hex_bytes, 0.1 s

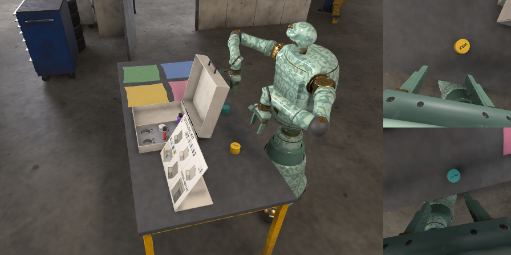R 287 961 1649, 1 100 0, -21 0 98, 71. L 365 948 1231, -17 98 -4, -23 0 97, 79. Base. Camera 1160, 1 61 79, 100 -1 0

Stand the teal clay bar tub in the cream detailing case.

82584086D8008027D253586584888D80A7B87D5477800800800
